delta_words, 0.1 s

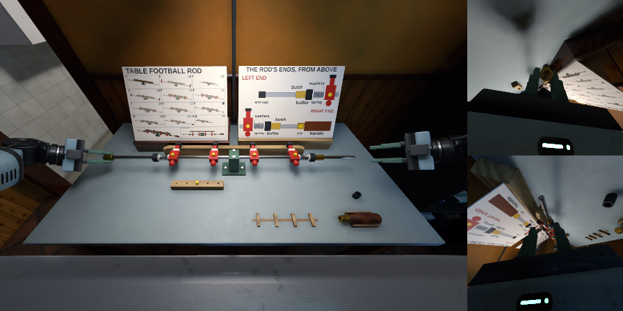R 491 387 377, -70 56 43, -1 60 -80, 34. L -498 454 423, 71 56 42, 0 -59 80, 22. Base. Head 0 46. Camera 1429, 0 72 69, 100 0 0

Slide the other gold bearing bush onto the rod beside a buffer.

R right 0 L right 6 close 22 B500500500
